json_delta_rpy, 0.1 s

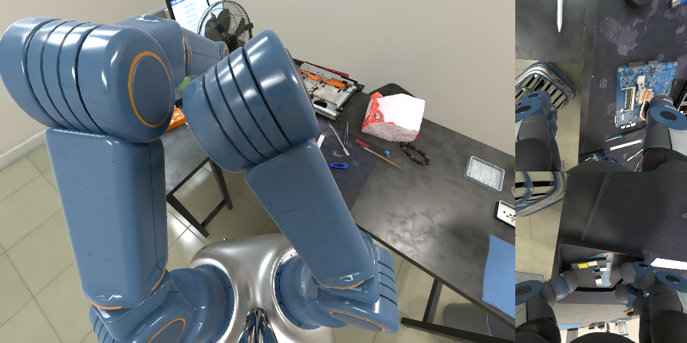R 338 -230 774, -4 -41 -91, 92 -36 13, 45, tips 0 -38 107, 15 30 110, -15 28 109. L 529 11 871, 17 -12 -98, 81 -55 21, 115, tips 0 72 116, 15 -71 117, -15 -71 117. Camera 47 -9 1343, 50 -6 -87, -13 -99 0

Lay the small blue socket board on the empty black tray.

{"right": {"thumb": {"thumb_x": 0.0, "thumb_y": 2.3, "thumb_z": 0.5}}}
